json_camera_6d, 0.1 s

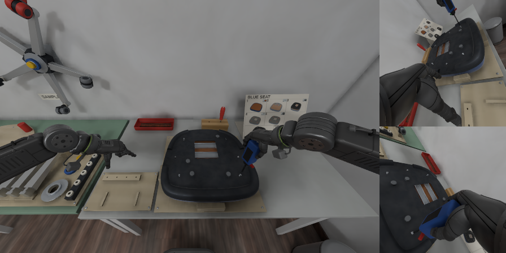R 228 89 465, 0 74 67, -45 -59 66, 37, tips 13 12 104, 18 62 105, 3 62 105, -10 62 102, -23 57 92. L -267 134 498, 0 74 67, -85 36 -40, 60, tips 13 10 103, 13 -88 104, 5 -37 63, -9 -34 56, -18 -33 50. Base. Head 0 42. Camera 1443, 0 -74 -67
{"right": {"position": [0.228, 0.089, 0.465], "rotation": [-0.891, 0.305, -0.337, -0.454, -0.594, 0.664], "gripper": 0.037, "thumb": [0.013, 0.012, 0.104], "index": [0.018, 0.062, 0.105], "middle": [0.003, 0.062, 0.105], "ring": [-0.010, 0.062, 0.102], "little": [-0.023, 0.057, 0.092]}, "left": {"position": [-0.267, 0.134, 0.498], "rotation": [0.534, 0.565, -0.629, -0.846, 0.358, -0.396], "gripper": 0.060, "thumb": [0.013, 0.010, 0.103], "index": [0.013, -0.088, 0.104], "middle": [0.005, -0.037, 0.063], "ring": [-0.009, -0.034, 0.056], "little": [-0.018, -0.033, 0.050]}, "base": [0.000, 0.000, 0.000], "head": [-0.001, 0.732]}

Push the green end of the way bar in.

{"right": {"position": [0.228, 0.097, 0.472], "rotation": [-0.891, 0.305, -0.337, -0.454, -0.595, 0.663], "gripper": 0.022, "thumb": [0.015, 0.037, 0.099], "index": [0.017, 0.049, 0.102], "middle": [0.003, 0.055, 0.103], "ring": [-0.010, 0.058, 0.101], "little": [-0.023, 0.057, 0.092]}, "left": {"position": [-0.267, 0.134, 0.498], "rotation": [0.534, 0.566, -0.629, -0.846, 0.358, -0.396], "gripper": 0.060, "thumb": [0.013, 0.010, 0.103], "index": [0.013, -0.089, 0.104], "middle": [0.006, -0.037, 0.063], "ring": [-0.009, -0.034, 0.056], "little": [-0.018, -0.033, 0.050]}, "base": [0.000, 0.000, 0.000], "head": [-0.001, 0.732]}
